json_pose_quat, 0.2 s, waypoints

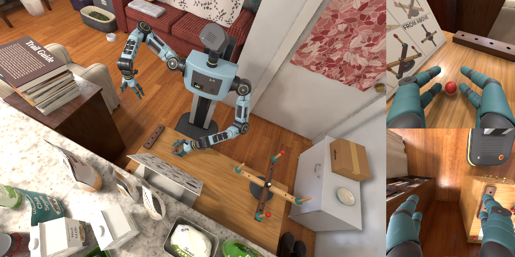R 322 -427 931, 0 0 -100, 0 100 0, 112, tips 19 -66 131, 19 66 131, -19 66 131, -19 -66 131. L 496 -44 722, 30 -78 -55, -93 -37 1, 34, tips 19 25 131, 19 -25 131, -19 -25 131, -19 25 131. Base. Camera 984 130 1831, -53 -9 -84, -35 93 12
{"right": {"position": [0.322, -0.427, 0.931], "rotation": [0.001, 0.000, -1.000, -0.001], "gripper": 0.112, "thumb": [0.019, -0.066, 0.131], "index": [0.019, 0.066, 0.131], "middle": [-0.019, 0.066, 0.131], "ring": [-0.019, -0.066, 0.131]}, "left": {"position": [0.496, -0.044, 0.722], "rotation": [0.268, 0.730, -0.494, 0.390], "gripper": 0.034, "thumb": [0.019, 0.025, 0.131], "index": [0.019, -0.025, 0.131], "middle": [-0.019, -0.025, 0.131], "ring": [-0.019, 0.025, 0.131]}, "base": [0.000, 0.000, 0.000]}

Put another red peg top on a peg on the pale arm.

{"right": {"rotation": [0.001, 0.000, -1.000, 0.000]}, "left": {"gripper": 0.025, "thumb": [0.019, 0.020, 0.131], "index": [0.019, -0.020, 0.131], "middle": [-0.019, -0.019, 0.131], "ring": [-0.019, 0.020, 0.131]}}
